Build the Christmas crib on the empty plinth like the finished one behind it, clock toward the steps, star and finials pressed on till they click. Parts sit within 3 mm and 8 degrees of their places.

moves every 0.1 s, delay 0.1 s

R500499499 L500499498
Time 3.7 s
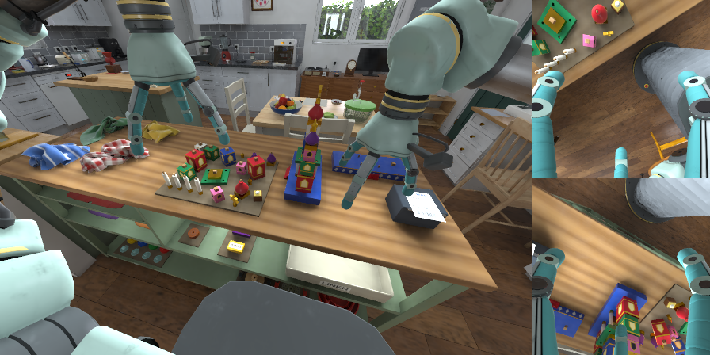C539 R552565321500600500404500526142t500418647i571541647m429541647e608524283 L459539328500600500597500474142t500582647i571459647m429459647e399509306 E516540

R500497498 L500497499
R500493498e500495501 L501493499e502495502
R501487498e500489501 L501487499e502488502
R501481499e500482501 L501480498e501481502
R501476499e500478501 L500475498e501477501
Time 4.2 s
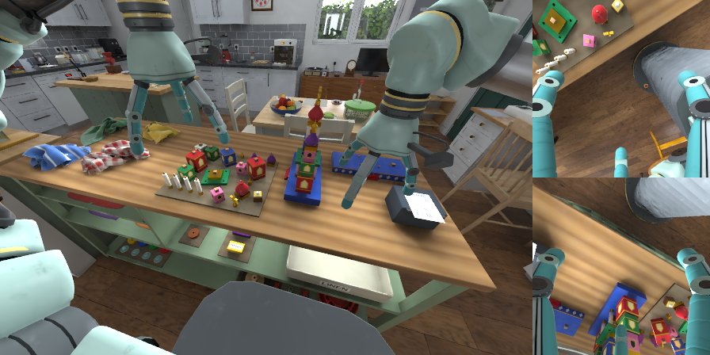C540 R552565321500600500404500526142t500418647i571541647m429541647e608523282 L459539328500600500597500474142t500582647i571459647m429459647e399509306 E516540

R500470498e499473500 L500470498e502473500
R500468498e498472500 L501469498e503472500
R500471498e499474500 L501471498e503473501
R501473499e499475501 L501473499e502474501
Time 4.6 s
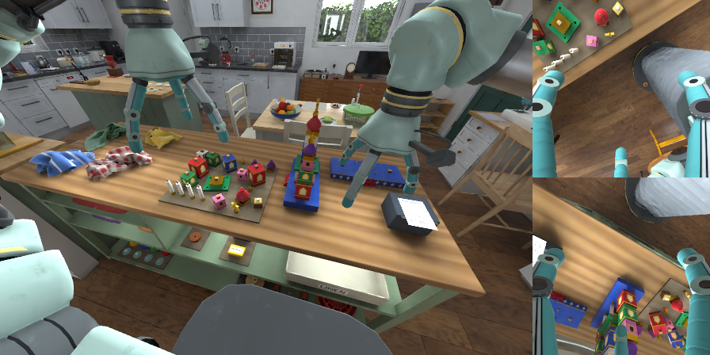C539 R552563321500600500404500526142t500418647i571541647m429541647e608523282 L459538328500600500597500474142t500582647i571459647m429459647e399508306 E516540

R501474499e499475501 L500474499e502475501
R501475499e499477501 L500475499e501476502
R500476499e500477501 L500475498e501477502
R500475499e499477501 L501474498e502476502
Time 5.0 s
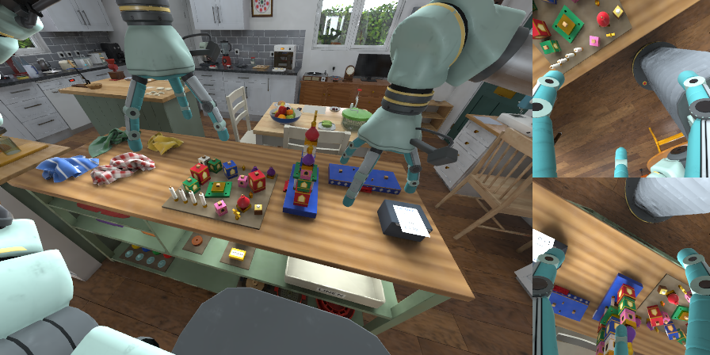C539 R552563321500600500404500526142t500418647i571541647m429541647e607522282 L459538328500600500597500474142t500582647i571459647m429459647e399508306 E516540

R500476498e499477501 L501475498e502477502
R500476498e499478501 L501476498e502477502
R501476498e500477501 L500476498e501477502
R501474499e500476501 L500474499e501475502
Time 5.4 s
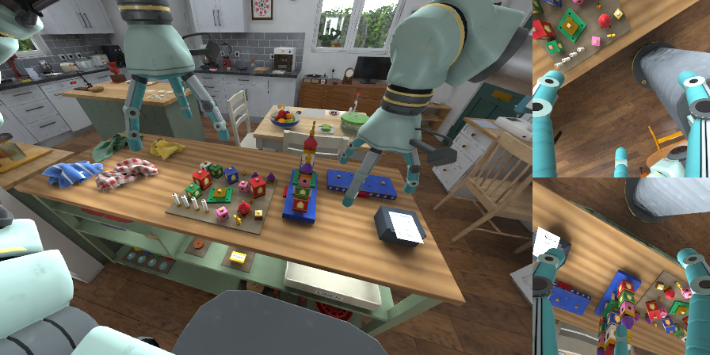C539 R552563321500600500404500526142t500418647i571541647m429541647e607521282 L459537328500600500597500474142t500582647i571459647m429459647e400507306 E516540

R501474499e500476501 L500474499e501475502
R500474498e499476501 L501474498e502475502
R500476498e499477501 L501476498e502477502
R500477498e499478501 L501476498e502478502
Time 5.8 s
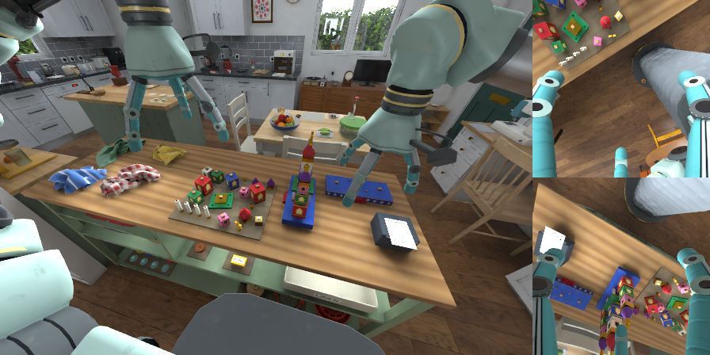C539 R552563321500600500404500526142t500418647i571541647m429541647e608521282 L459538328500600500597500474142t500582647i571459647m429459647e399507306 E516540

R500480498e500481502 L500479498e501480503
R500484498e501484502 L500484498e500484504
R501490499 L500491499e500490504
R501496499
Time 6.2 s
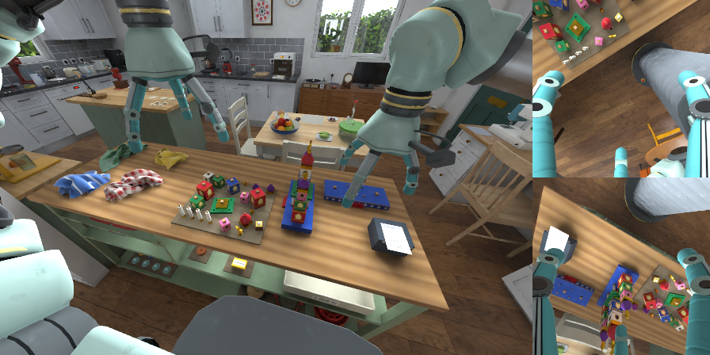C539 R552564321500600500404500526142t500418647i571541647m429541647e608523282 L459538328500600500597500474142t500582647i571459647m429459647e399509306 E516540

L501499499
hold
hold
hold
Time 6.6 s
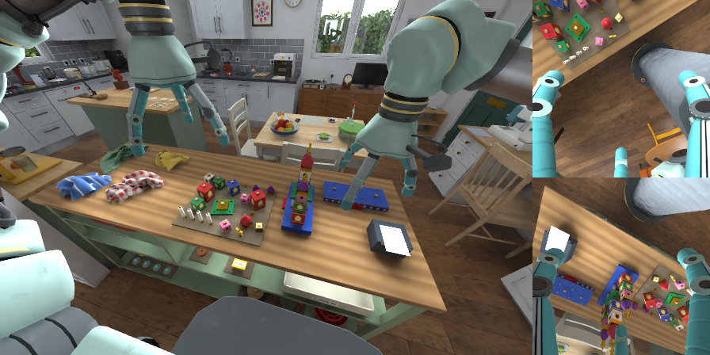C539 R552566321500600500404500526142t500418647i571541647m429541647e608524282 L459540328500600500597500474142t500582647i571459647m429459647e399510306 E516540

hold
B502501504
B508503514
B515506529
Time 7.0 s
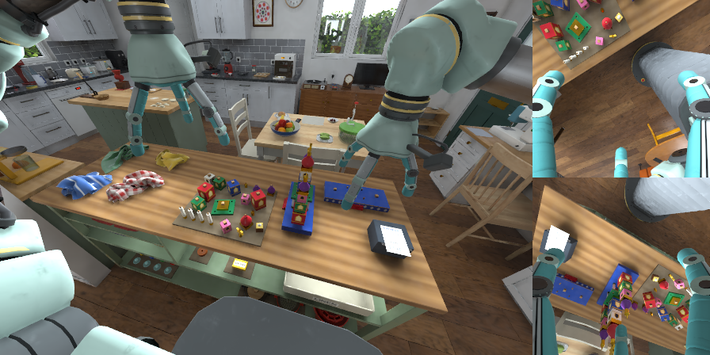C539 R552565321500600500404500526142t500418647i571541647m429541647e608524283 L459540328500600500597500474142t500582647i571459647m429459647e399510307 E516540

B522510543
B528513555
B533515564
B536517570
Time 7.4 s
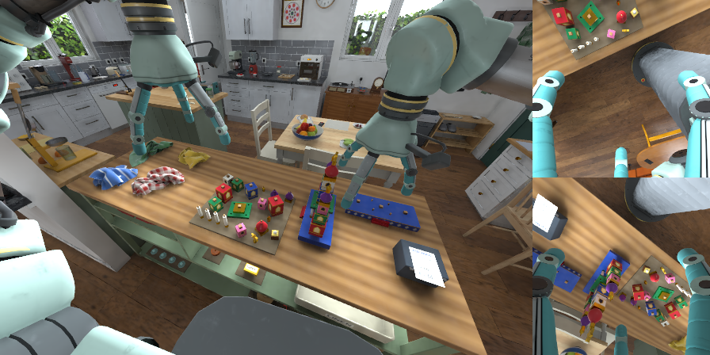C539 R552565322500600500404500526142t500418647i571541647m429541647e608524279 L459540329500600500597500474142t500582647i571459647m429459647e401510308 E516540

B538518574
B538518574
B536517571
B532516565
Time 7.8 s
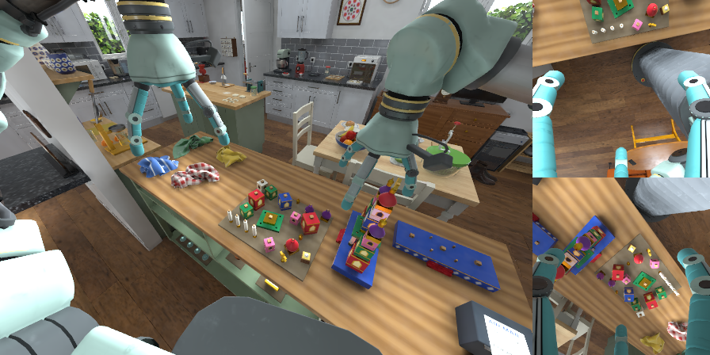C540 R552565321500600500403500526142t500418647i571541647m429541647e609524276 L459540328500600500597500474142t500582647i571459647m429459647e401510306 E516540

B528513556
B523510545
B517507532
B509504517
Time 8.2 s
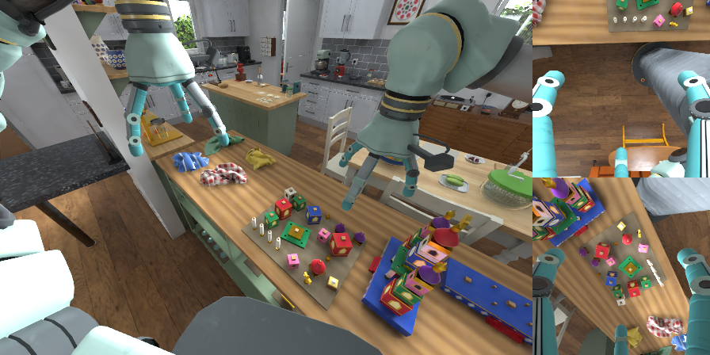C540 R552565320500600499403500526142t500418647i571541647m429541647e610523278 L459540327501600500597499474142t500582647i571459647m429459647e401510305 E516540

hold
hold
hold
hold
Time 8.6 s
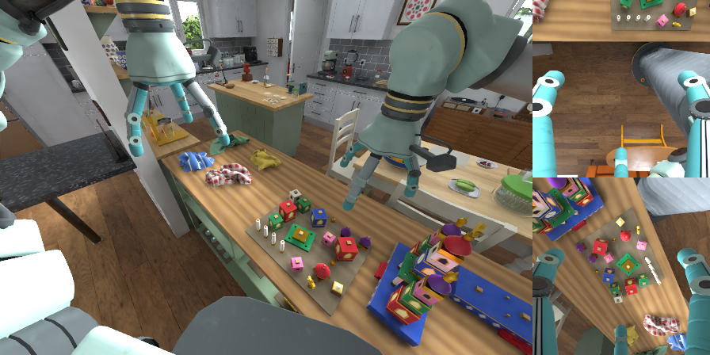C539 R552565320500600500404500526142t500418647i571541647m429541647e608524282 L460539327500600500597500474142t500582647i571459647m429459647e399509306 E516540

hold
hold
hold
hold
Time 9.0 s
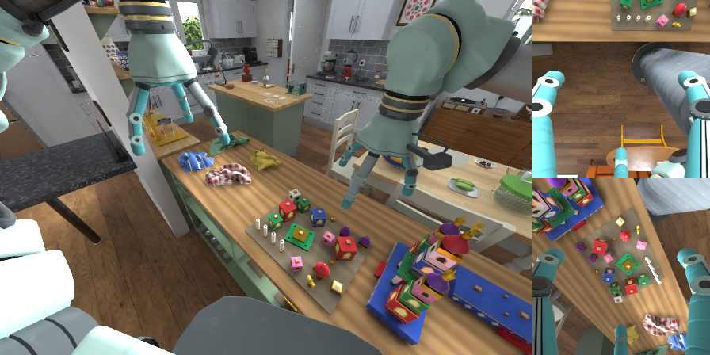C539 R552565321500600500404500526142t500418647i571541647m429541647e608524283 L459540328500600500597500474142t500582647i571459647m429459647e399510307 E516540

hold
hold
hold
E498500
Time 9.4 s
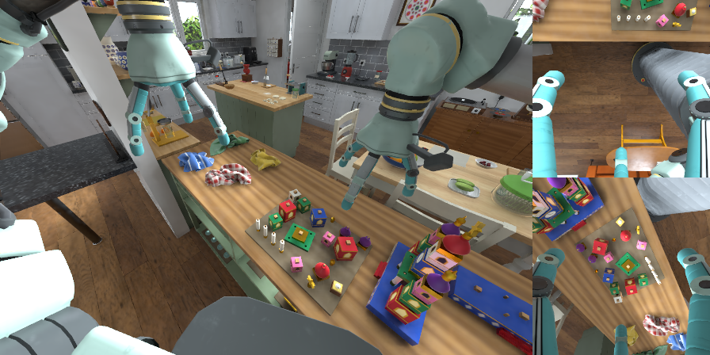C539 R552565321500600500404500526142t500418647i571541647m429541647e608524282 L459540328500600500597500474142t500582647i571459647m429459647e399510306 E516540

E482504
E452511
E417520
E390526
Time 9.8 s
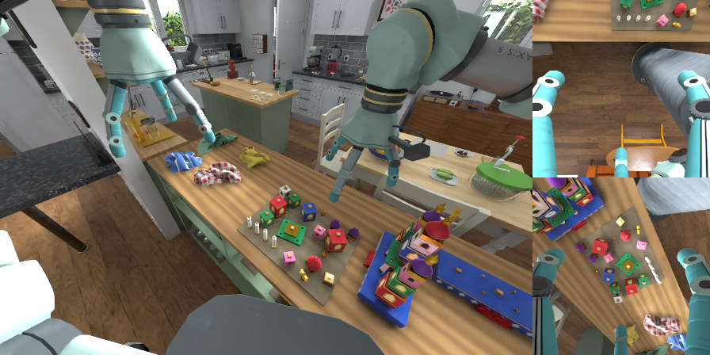C541 R541565326500600500401500516142t500418647i571541647m429541647e601523294 L449539323500600500599500485142t500582647i571459647m429459647e391509295 E509541

E379529
E387527
E413521
E448512
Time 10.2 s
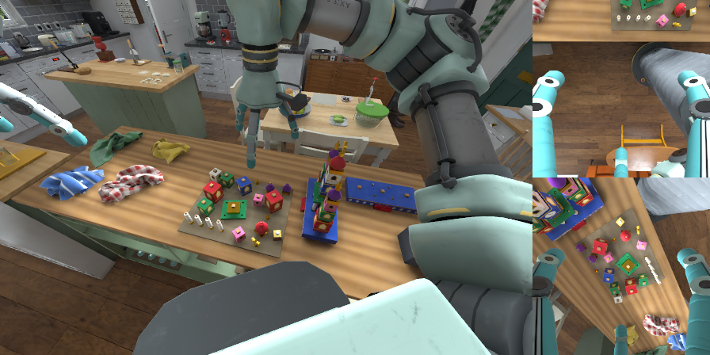C548 R490562335500600500405500468142t500418647i571541647m429541647e558521335 L410537289500600500595500533142t500582647i571459647m429459647e372507238 E481548

hold
hold
hold
hold
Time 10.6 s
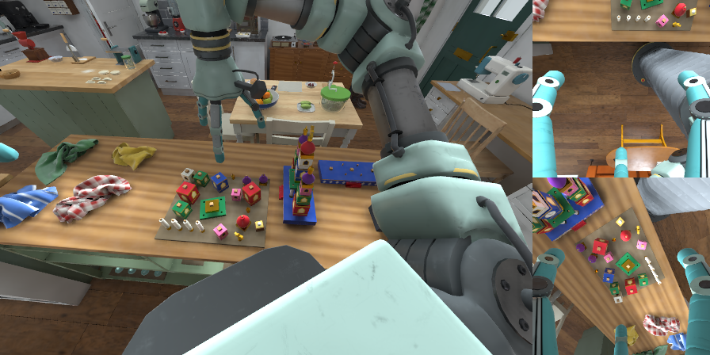C549 R477561334500600500410500456142t500418647i571541647m429541647e545520342 L403536278500600500590500544142t500582647i571459647m429459647e372506222 E474549

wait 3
Re502490496
Re504480492
Re505473488
Re504473487
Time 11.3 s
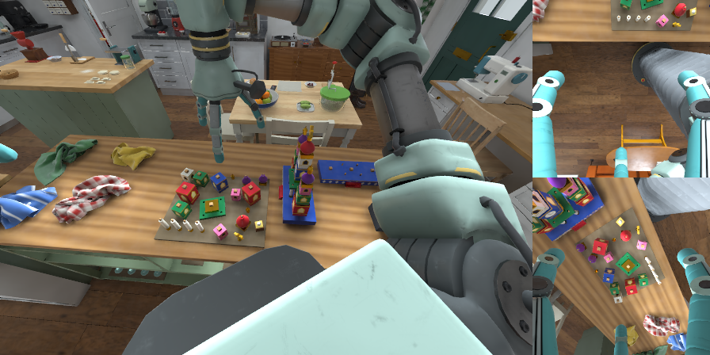C549 R477562334500600500410500456142t500418647i571541647m429541647e545517341 L403536278500600500590500545142t500582647i571459647m429459647e372506221 E474549

Re503473486
Re501473485
Re500473484
hold
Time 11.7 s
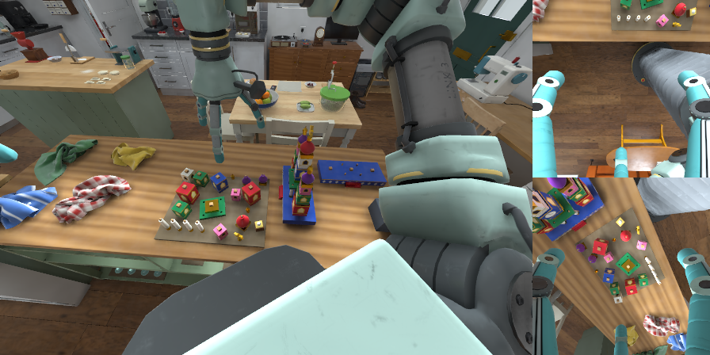C549 R477562334500600500410500456142t500418647i571541647m429541647e547506336 L403536278500600500590500545142t500582647i571459647m429459647e372506222 E474549

Re498491494
hold
hold
hold
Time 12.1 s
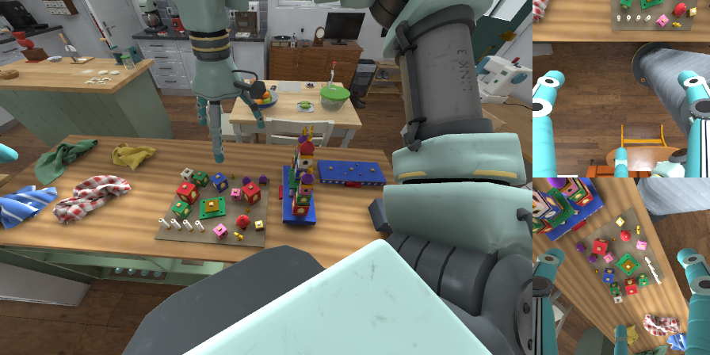C549 R477562334500600500410500456142t500418647i571541647m429541647e547501332 L403536278500600500590500545142t500582647i571459647m429459647e372506222 E474549

R504513497500496500500t500508500i493496500m507496500
R507527495500491500500t500512500i490494500m510494500
R509538494500485500500t500511500i490494500m510494500
R510539494500481500500t500509499i491495499m509495499
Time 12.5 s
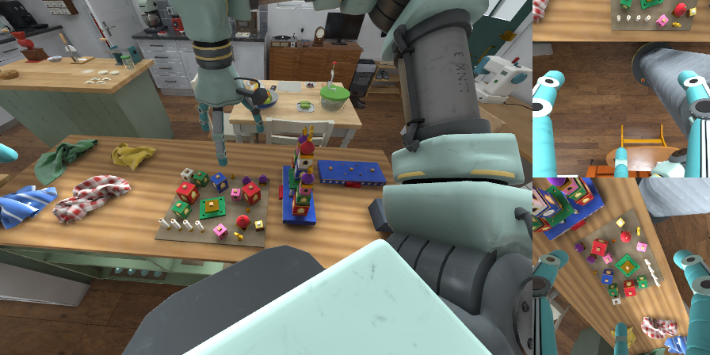C549 R478566333500600500413500452133t500425647i565537647m435537647e548503334 L403536278500600500590500545142t500582647i571459647m429459647e372506222 E474549

R510540494500479500500t500506500i491495500m509495500
R510540494500478500500t500505500i491495500m510495500
R510541494500478501500t500505500i490494500m510494500
R510541493500478501500t500507500i490494500m510494500
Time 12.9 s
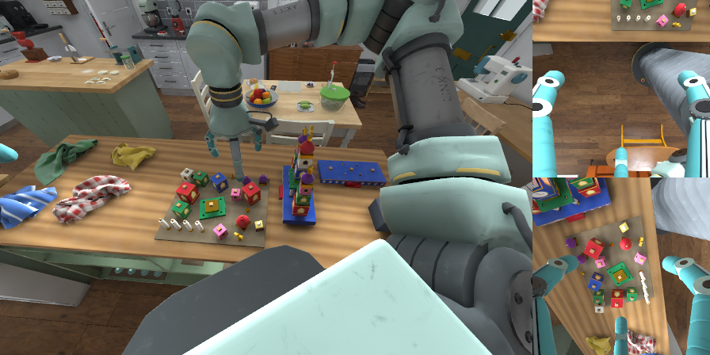C549 R481581331500600500428500431110t500435647i554531647m446531647e550511338 L403536278500600500590500545142t500582647i571459647m429459647e372506222 E474549

R510541493500478500500t500508500i490494500m510494500
R510540493500478500500t500508500i490494500m510494500
R510540494500479500500t500508500i490494500m510494500
R509540494500479500500t500508500i490494500m510494500e497520507
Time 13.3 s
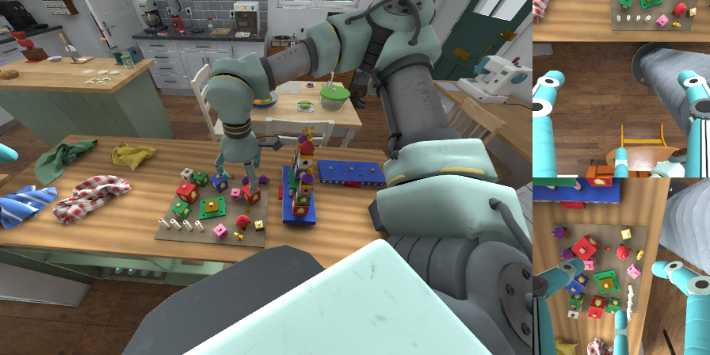C549 R483595329500600500448500415090t500442647i544525647m456525647e551520342 L403536278500600500590500545142t500582647i571459647m429459647e372506222 E474549

R509540494500478500500t500509500i490494500m510494500
R509540494500478500500t500510500i495497500m505497500
R510540493500478500500t500512500i496498500m504498500
R510540494501479501500t500512500
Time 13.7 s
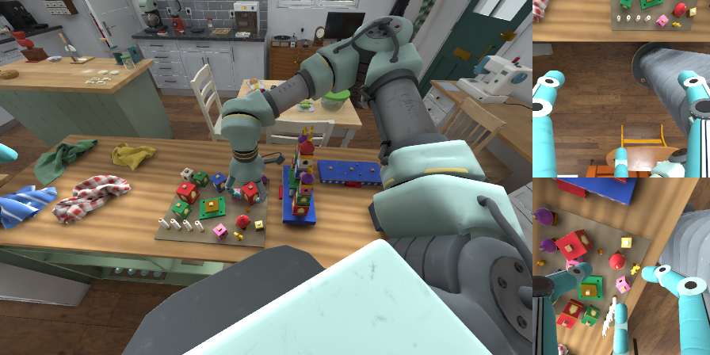C549 R487611328500600500473500404065t500452647i533519647m468519647e550528345 L403536278500600500590500545142t500582647i571459647m429459647e372506222 E474549

R509541494501479501500t500504499i492496498m508496498
R509541494500479501500t500503500i499499500m501499500
R509540494500479500500t500505499i495497499m505497499
R508537494500481500500t500503500i503501500m497501500e492521503
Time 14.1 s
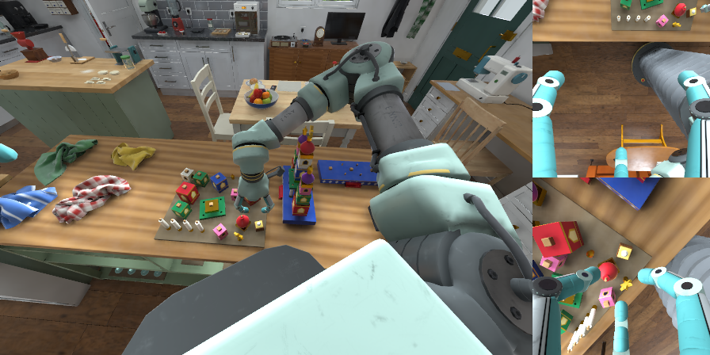C549 R490628325500600500505500400050t500463646i527516646m473516646e549537347 L403536278500600500590500545142t500582647i571459647m429459647e372506222 E474549

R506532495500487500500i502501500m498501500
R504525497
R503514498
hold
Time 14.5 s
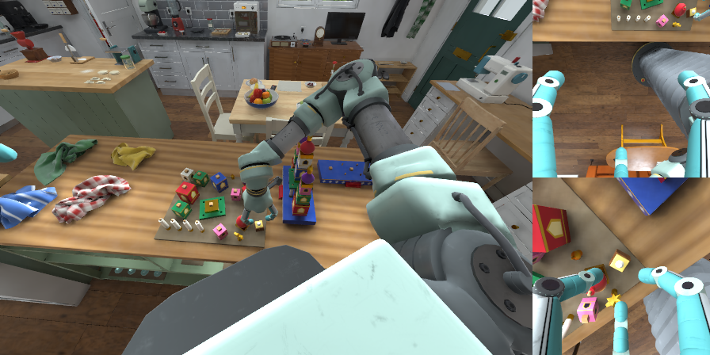C549 R492641324500600500523500403050t500466646i529516646m471516646e547545348 L403536278500600500590500545142t500582647i571459647m429459647e372506222 E474549

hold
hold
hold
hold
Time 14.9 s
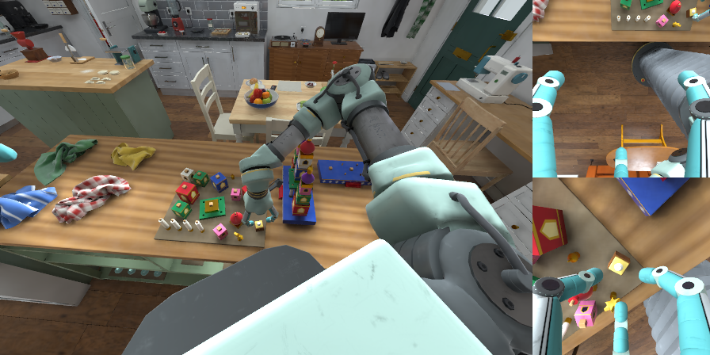C549 R492643324500600500523500403051t500466646i529517646m471517646e547546348 L403536278500600500590500545142t500582647i571459647m429459647e372506222 E474549

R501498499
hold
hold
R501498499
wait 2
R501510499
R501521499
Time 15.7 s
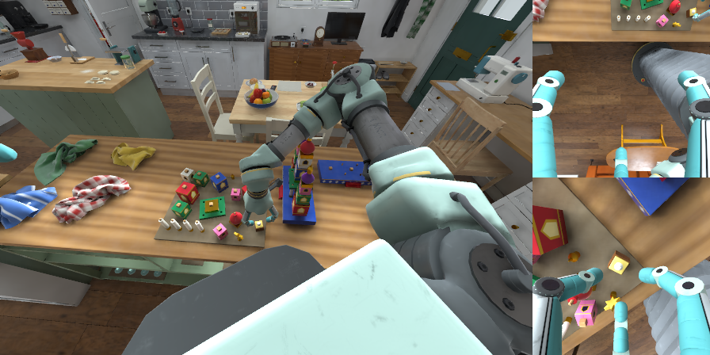C549 R492642324500600500523500403051t500466646i529517646m471517646e547546348 L403536278500600500590500545142t500582647i571459647m429459647e372506222 E474549

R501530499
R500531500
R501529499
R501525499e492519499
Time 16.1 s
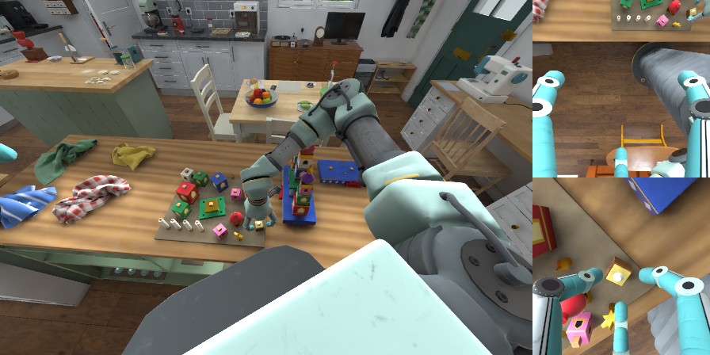C549 R492653324500600500523500403051t500466646i529517646m471517646e545553348 L403536278500600500590500545142t500582647i571459647m429459647e372506222 E474549

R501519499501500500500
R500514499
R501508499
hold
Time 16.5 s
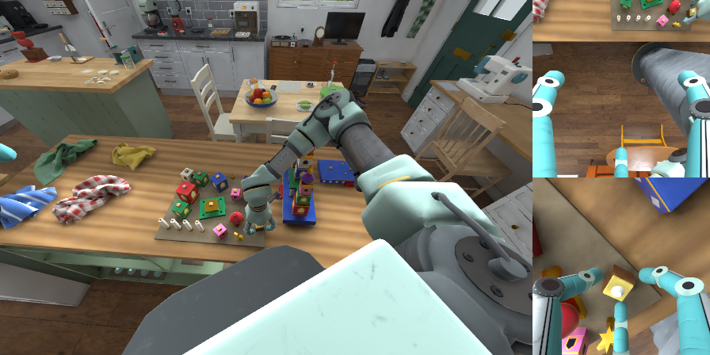C549 R492660324500600500523500403051t500466646i529517646m471517646e543559348 L403536278500600500590500545142t500582647i571459647m429459647e372506221 E474549

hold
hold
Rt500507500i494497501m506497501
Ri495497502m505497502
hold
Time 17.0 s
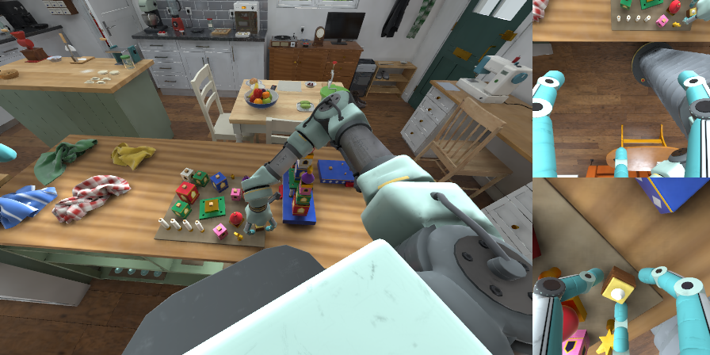C549 R492661324500600500523500403049t500467646i529516646m472516646e543560348 L403536278500600500590500545142t500582647i571459647m429459647e372506222 E474549

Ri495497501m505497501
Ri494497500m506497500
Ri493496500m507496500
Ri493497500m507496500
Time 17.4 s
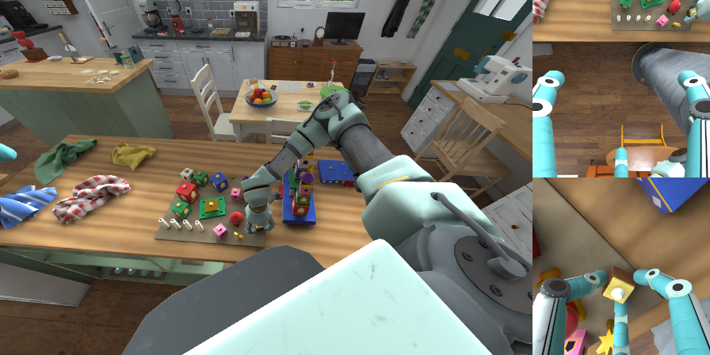C549 R492661324500600500523500403036t500473646i523512649m478512649e543560348 L403536278500600500590500545142t500582647i571459647m429459647e372506222 E474549

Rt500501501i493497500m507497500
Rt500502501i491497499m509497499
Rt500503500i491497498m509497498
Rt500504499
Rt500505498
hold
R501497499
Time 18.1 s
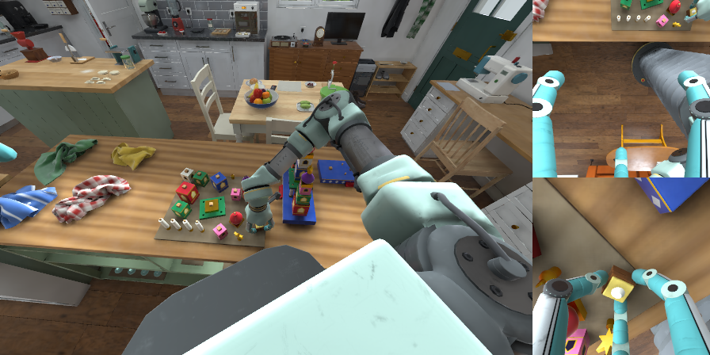C549 R492661324500600500523500403034t500474647i522512650m478511650e543560348 L403536278500600500590500545142t500582647i571459647m429459647e372506222 E474549

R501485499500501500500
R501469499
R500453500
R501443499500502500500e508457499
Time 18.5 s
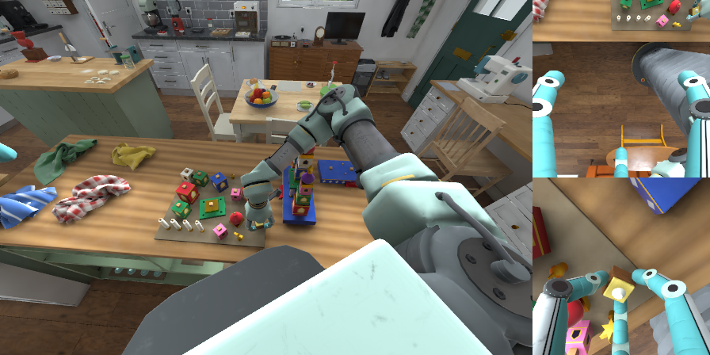C549 R492654324500600500522500402034t500474647i522512650m478512651e544556348 L403536278500600500590500545142t500582647i571459647m429459647e372506221 E474549

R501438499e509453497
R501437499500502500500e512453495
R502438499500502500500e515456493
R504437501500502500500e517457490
